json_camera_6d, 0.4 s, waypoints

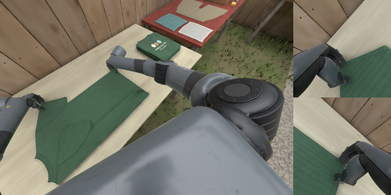R -258 -217 831, 0 49 87, -77 -56 31, 41, tips 17 18 124, 26 75 125, 6 75 124, -15 76 121. L -681 46 682, 0 49 87, 53 74 -41, 41, tips 17 -18 124, 26 -75 125, 6 -75 125, -15 -75 121. Base. Camera 1451, 0 -49 -87
{"right": {"position": [-0.258, -0.217, 0.831], "rotation": [-0.640, 0.670, -0.376, -0.769, -0.559, 0.311], "gripper": 0.041, "thumb": [0.017, 0.018, 0.124], "index": [0.026, 0.075, 0.125], "middle": [0.006, 0.075, 0.124], "ring": [-0.015, 0.076, 0.121]}, "left": {"position": [-0.681, 0.046, 0.682], "rotation": [0.848, -0.463, 0.258, 0.531, 0.740, -0.413], "gripper": 0.041, "thumb": [0.017, -0.018, 0.124], "index": [0.026, -0.075, 0.125], "middle": [0.006, -0.075, 0.125], "ring": [-0.015, -0.075, 0.121]}, "base": [0.000, 0.000, 0.000]}

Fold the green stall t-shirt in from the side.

{"right": {"position": [-0.258, -0.211, 0.842], "rotation": [-0.641, 0.670, -0.374, -0.768, -0.561, 0.310], "gripper": 0.041, "thumb": [0.017, 0.018, 0.124], "index": [0.026, 0.075, 0.125], "middle": [0.006, 0.075, 0.124], "ring": [-0.015, 0.076, 0.121]}, "left": {"position": [-0.682, 0.053, 0.695], "rotation": [0.849, -0.461, 0.258, 0.529, 0.743, -0.411], "gripper": 0.041, "thumb": [0.017, -0.018, 0.124], "index": [0.026, -0.075, 0.125], "middle": [0.006, -0.075, 0.125], "ring": [-0.015, -0.075, 0.121]}, "base": [0.000, 0.000, 0.000]}
